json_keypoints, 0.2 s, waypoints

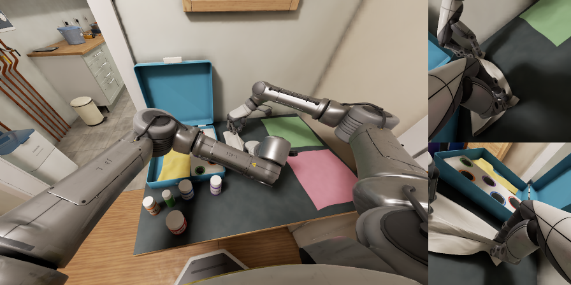R 654 -231 47, 0 5 -100, 3 100 5, 1, tips 16 33 135, 21 49 134, 6 50 135, -12 51 132. L 482 -265 17, 2 0 -100, -100 -2 -2, 0, tips 17 -39 134, 25 -52 135, 6 -57 133, -11 -51 131. Base. Head -12 46. Camera 134 -19 541, 68 -14 -72, -20 -98 0
{"right": {"points": [653.3, -237.3, 166.8, 653.3, -241.8, 46.5, 653.9, -221.2, 47.5], "thumb": [15.6, 32.7, 134.6], "index": [21.1, 48.9, 133.6], "middle": [5.9, 50.1, 134.9], "ring": [-11.8, 51.1, 131.8]}, "left": {"points": [480.1, -264.2, 136.9, 472.2, -264.8, 16.7, 492.2, -264.4, 17.1], "thumb": [16.6, -39.0, 134.4], "index": [25.3, -52.0, 135.0], "middle": [6.3, -56.9, 133.3], "ring": [-11.4, -51.4, 131.1]}, "base": [0.0, 0.0, 0.000], "head": [-0.202, 0.799]}

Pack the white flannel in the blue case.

{"right": {"points": [653.6, -237.4, 166.6, 653.7, -241.5, 46.3, 654.2, -221.5, 47.3], "thumb": [18.5, 57.5, 126.5], "index": [21.5, 39.2, 128.8], "middle": [5.6, 44.2, 131.7], "ring": [-11.8, 51.0, 131.8]}, "left": {"points": [480.3, -264.1, 138.6, 472.7, -264.7, 18.5, 492.7, -264.2, 18.9], "thumb": [18.6, -61.6, 125.3], "index": [21.5, -39.9, 130.0], "middle": [6.2, -54.6, 132.3], "ring": [-11.4, -51.7, 131.2]}, "base": [0.0, 0.1, 0.000]}
